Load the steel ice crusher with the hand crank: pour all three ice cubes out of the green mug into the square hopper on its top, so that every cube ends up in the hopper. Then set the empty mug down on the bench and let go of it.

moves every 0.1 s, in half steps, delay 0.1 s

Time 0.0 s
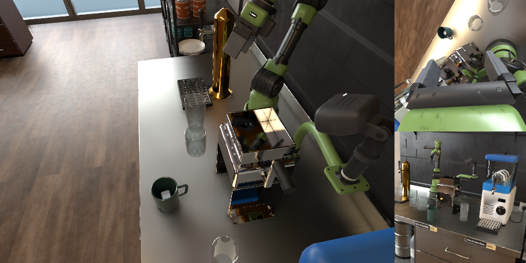C546 R522581394453588487540534585094

hold
R497502498498502499500
R492504491496506499500
R480510480490516497500
R468518466482524494500
R452526451474536491500
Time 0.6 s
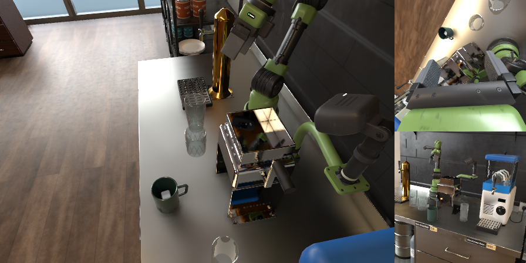C546 R521582393454588487543535583094

R437534437466546489500
R427542427460556487500
R421548419455560486500
R417552417452562486500
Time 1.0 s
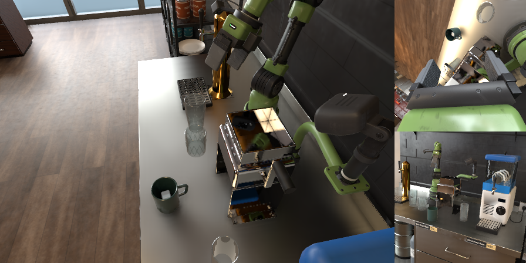C546 R512587383456588483563544564094

R415554417450564487500
R416558419450564487500
R417560421450564487500
R418564423450562487500
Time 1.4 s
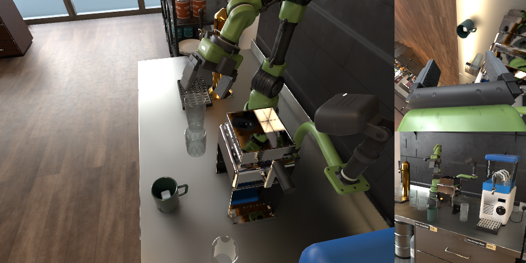C546 R498595370456586476583550525094

R420568424448562488500
R422572428448560488500
R423576429447560487500
R427582434445558486500
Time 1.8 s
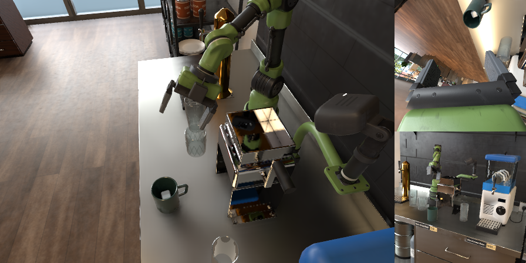C546 R485606357452582469588544482094

R430590437445558486500
R435602443445556483500
R443616449446552482500
R457618460453542482500
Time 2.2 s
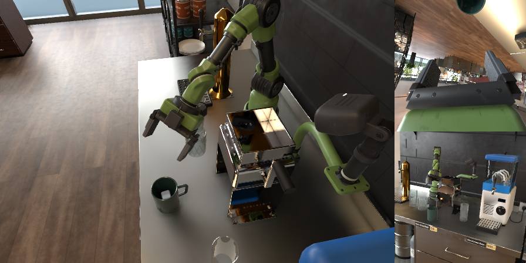C546 R474620347448576462578525443094

R472610471462530487500
R486590482474518491500
R493566490485510493500
R498540496492506497500
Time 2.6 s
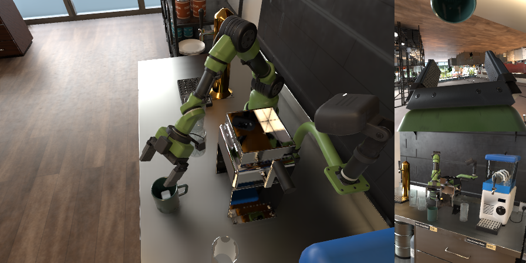C546 R468638341446571455567504425094

R498520499
hold
hold
hold
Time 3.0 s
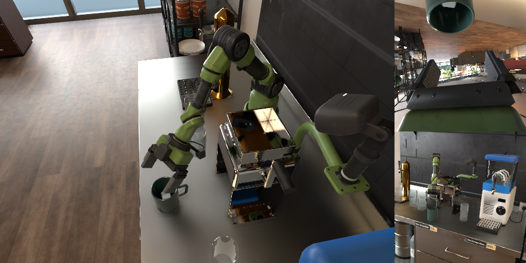C546 R468643341446571455565500424094

R499510502
R498522503
R496544505
R496566505
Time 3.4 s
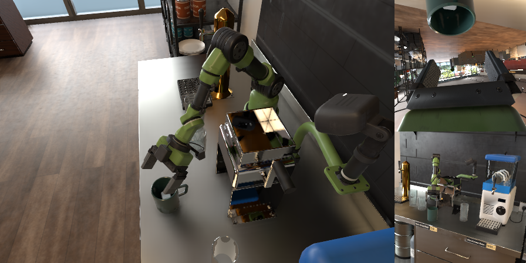C546 R467645341446571454565500424094

R496582505
R498588503
R499578502
R500566500
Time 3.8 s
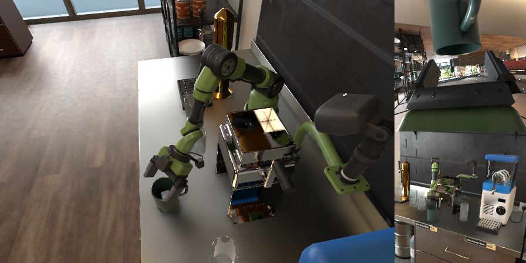C546 R467660341446571454565500424094

R500550500
R502538501
hold
R500510500
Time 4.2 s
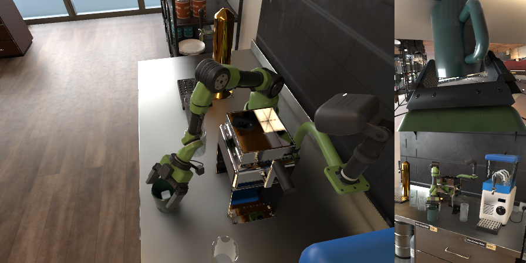C546 R467666342446571454565500424094

hold
hold
hold
R500500500500500500460
R500500500500500500460
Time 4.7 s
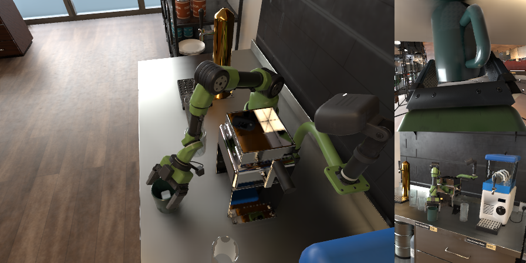C546 R467667342446571455565500424093

R500500500500500500460
R500500500500500500490
R500500500500500500490
R500500500498500499490
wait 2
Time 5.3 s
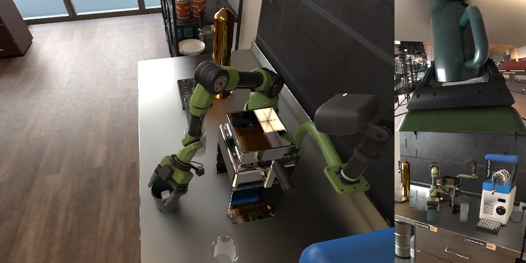C546 R467667341446571454565500424074

hold
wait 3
R500490500
R500478500
R500452500
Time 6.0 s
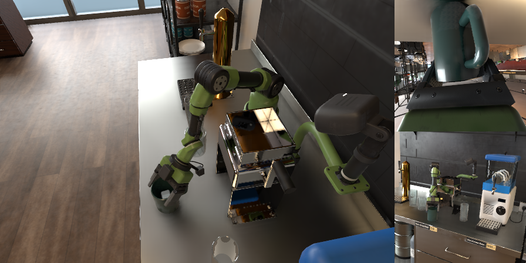C546 R467667342446571454565500424074

R500428500501502498500
R503396500501504496500
R507372500502506494500
R514352501502510491500
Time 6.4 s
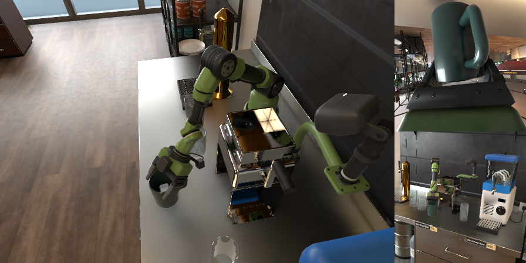C546 R467652342447572456563499423074

R523340500502514487500
R534334501501514483500
R548330504499516479500
R563338510498516476500
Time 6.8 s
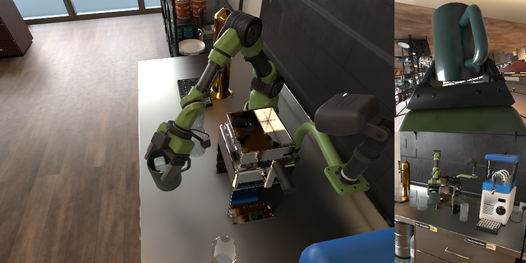C546 R471630342450577460558495419074

R576346513498516476500
R594358519499516472500
R610368521497516468500
R626382526499516462500
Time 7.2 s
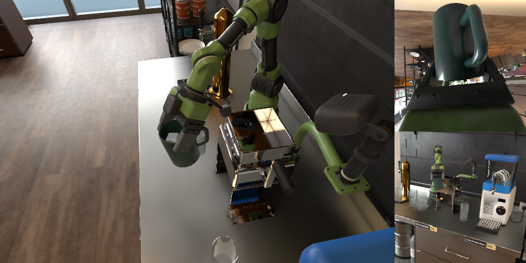C546 R486603345460584464548486413074

R639398525498516456500
R652418528502516448500
R663438531502516441500
R667462532507514435500
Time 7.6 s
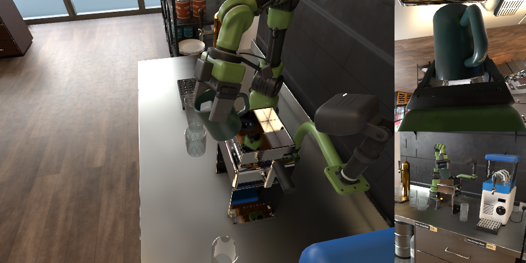C546 R506589349476591467537477410074

R667484529512512431500
R656506526516510429500
R644522522519508429500
R625536514520506430500
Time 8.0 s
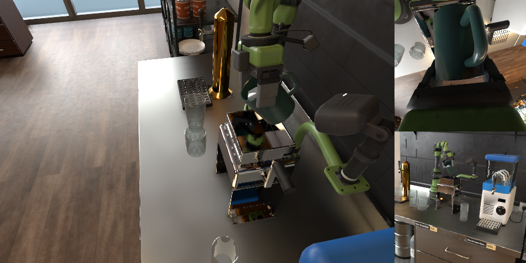C546 R532587354509596474521473406074

R608544507524504433500
R581542499522502439500
R559536492518500446500
R536524489510500460500
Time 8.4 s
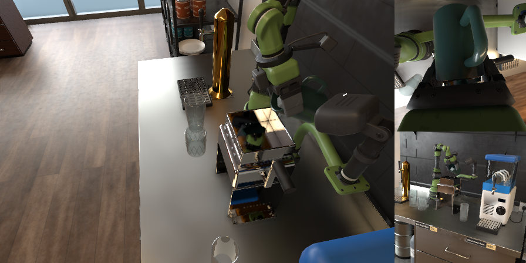C546 R549594356542590485510479403074

R520516490506500472500
hold
hold
hold
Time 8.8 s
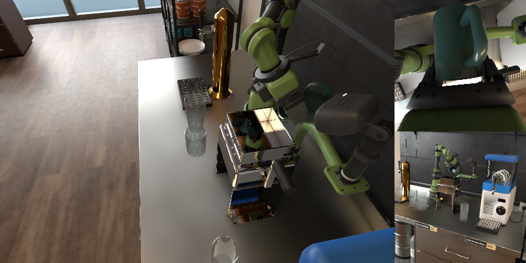C546 R552597354555583489507482402074

R501498498501500498500
hold
hold
R500498500500500497500
hold
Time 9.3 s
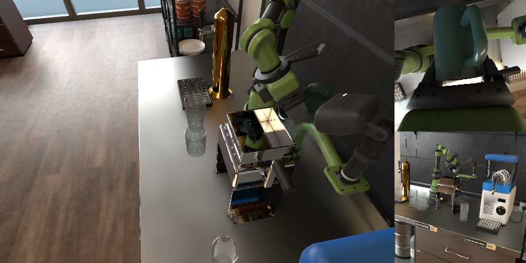C546 R552597354555583489507482402074

hold
hold
R498502499501500496500
R498504496501500488500
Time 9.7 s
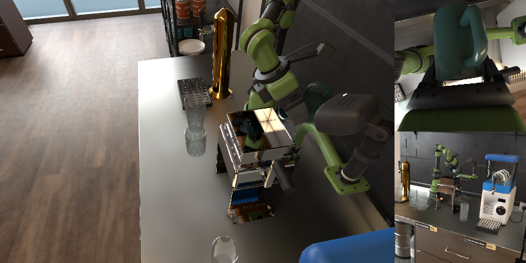C546 R552597354556582489507482402074

R495508494503500477500
R490512493503500467500
R484514495501500456500
R477516497500500450500
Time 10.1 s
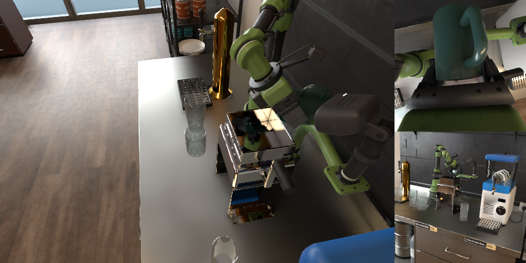C546 R551598353566575490505483402074

R476514499499500449500
R478514499499500452500
R483510499501500456500
R487508500502500461500
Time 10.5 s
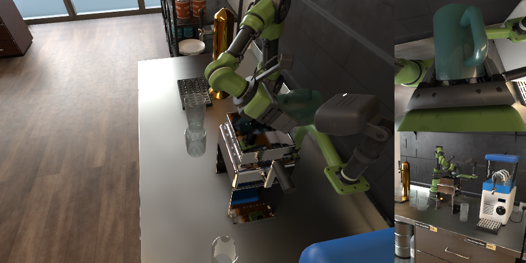C546 R548601353584554490500482402074

R490504500501500468500
R493502500499500474500
R494498501500500477500
R496498499500500480500
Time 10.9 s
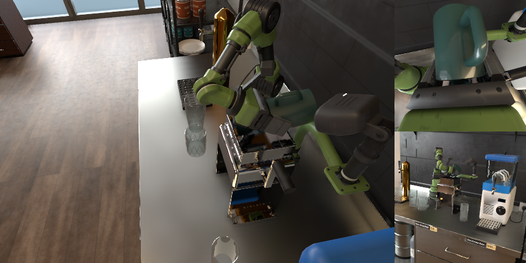C546 R546602353593537491497483401074

R496496499502500481500
R496494499501500483500
R494492501501500483500
R494492501499500482500
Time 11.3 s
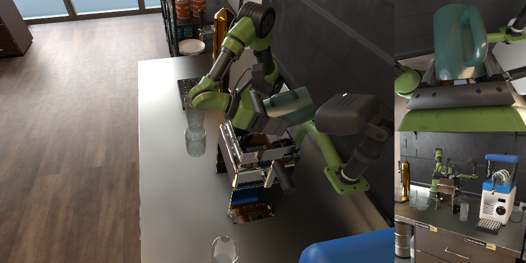C546 R545601353595528491495484401074

R494488501500500477500
R496486499500500477500
R496484499501500478500
R496486499501500483500
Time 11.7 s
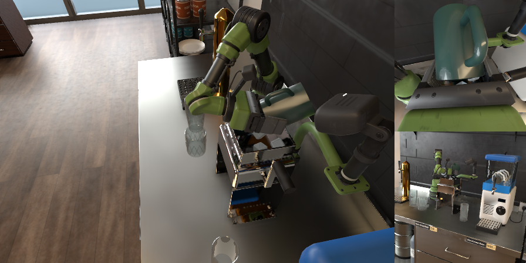C546 R544599353598517491494485401074

R496490499
hold
hold
hold
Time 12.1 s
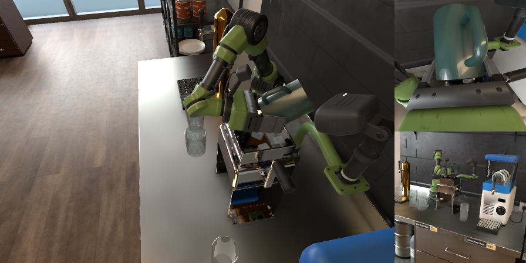C546 R544598353599511491493486401074

hold
hold
hold
R503498500500500503500
R504498501500500510500
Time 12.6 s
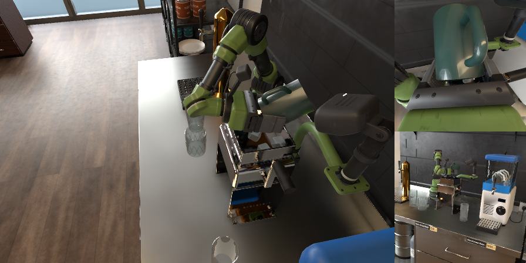C546 R544598353599511491493486401074

R507492500500500523500
R509486502499500534500
R504478508495500549500
R495472514494500561500
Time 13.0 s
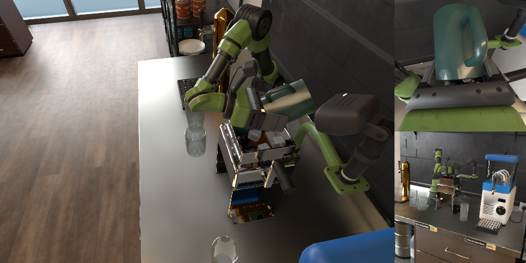C546 R545597353597522491494485401074

R476470515488502569500
R456468512485504572500
R435468503481504574500
R420468497479506574500
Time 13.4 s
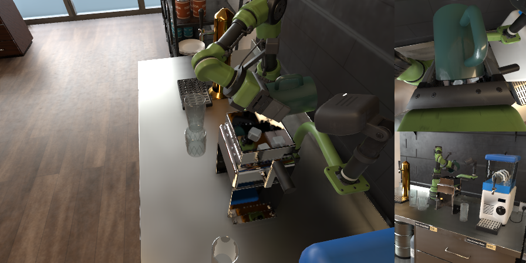C546 R541592355580559487501477403074

R403470489479504574500
R389476484477504573500
R379488478479502574500
R368502475480500575500
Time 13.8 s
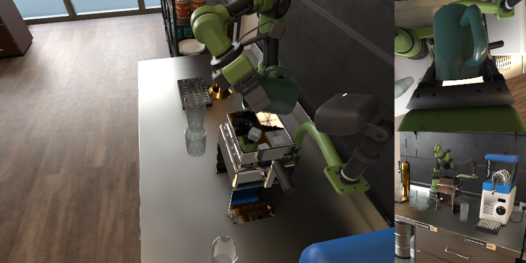C546 R527588354553582478510468406074

R361530472485496576500
R359558471489492574500
R365588470495488569500
R373608471499488564500
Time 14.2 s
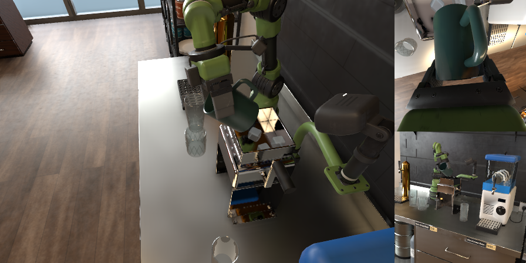C546 R503593348511594469528467410074

R384624474501486561500
R396634478504486558500
R407640480503484555500
R419644484504484551500
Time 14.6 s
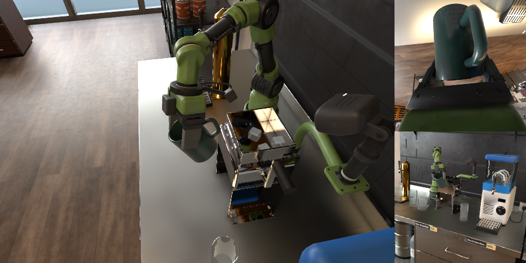C546 R484613344481593469544480412074

R428648488502482547500
R440652492499482544500
R450654497497480540500
R462652501495480534500
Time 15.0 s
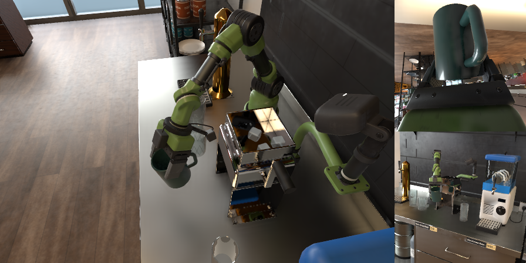C546 R472636341459585466555493417074

R475640503493482525500
R488622503494484518500
R498598503
R502576504
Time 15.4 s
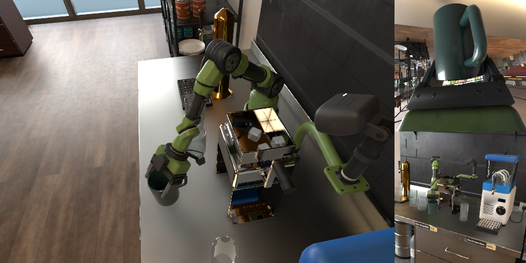C546 R467656341451577459563499422074

R502554504
R503538502
R502522501
hold
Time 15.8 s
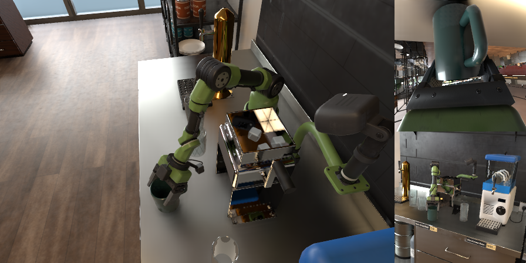C546 R467667342450576458564500423074

hold
hold
R502508501501500498520
hold
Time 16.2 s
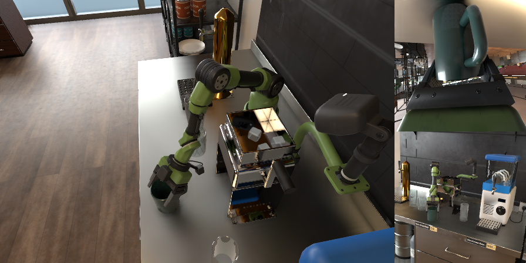C546 R467667341450575458564500424074

hold
hold
R500498500
R500490500
R500478500
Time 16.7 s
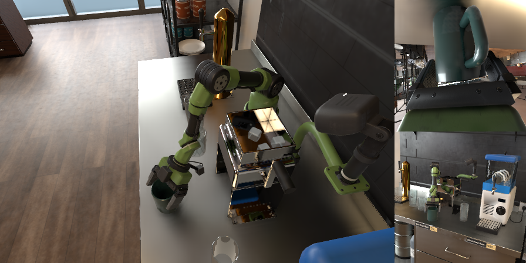C546 R467668342450576458564500424094

R502456501
R500436500
R500422500
R500418500
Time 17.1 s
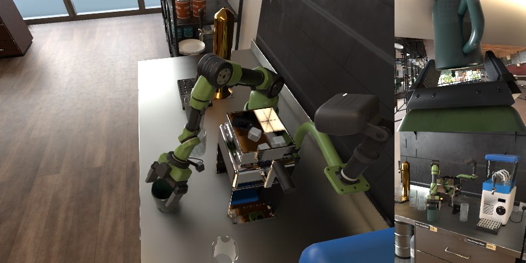C546 R467662342450576458564500424094

R500432500
R500450500
hold
hold
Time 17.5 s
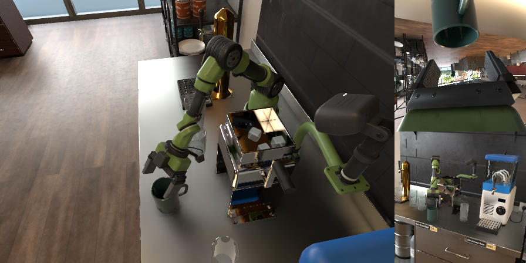C546 R467651342450576458565500424094

R500496500
hold
hold
hold
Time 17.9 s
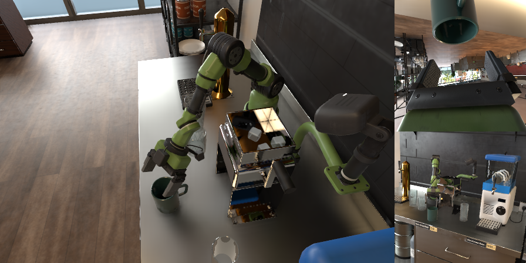C546 R467649342450576458564500424094

hold
hold
hold
hold
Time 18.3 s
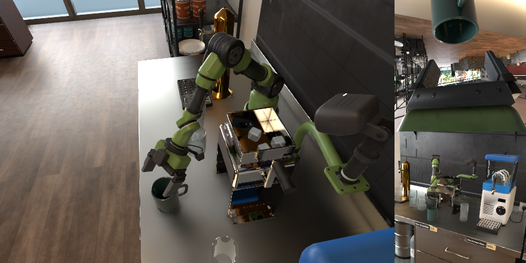C546 R467649342450576458564500424094

hold
hold
hold
hold
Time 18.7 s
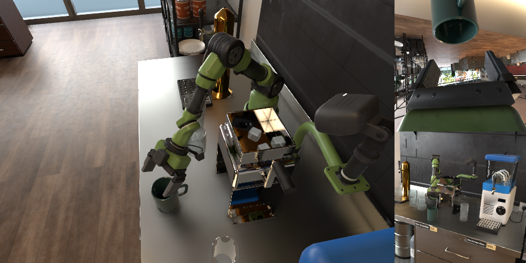C546 R467649342450576458564500424094

done
